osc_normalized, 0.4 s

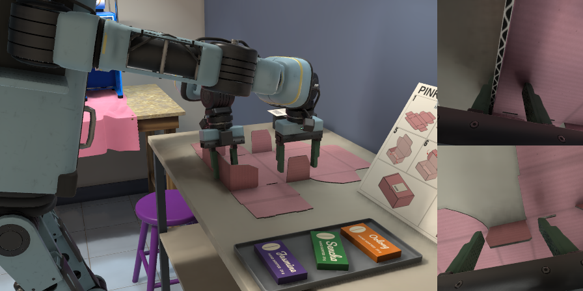R 594 -104 50, 1 0 -100, -100 2 -1, 85. L 429 -13 16, 1 -25 -97, 100 -2 1, 40. Base. Camera 33 -1086 494, 31 89 -33, 94 -34 -1

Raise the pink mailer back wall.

[0.011, -0.003, -0.008, 0.000, 0.000, 0.000, -0.54, 0.000, 0.000, 0.000, 0.000, 0.000, 0.000, 0.27, 0.000, 0.000, 0.000]
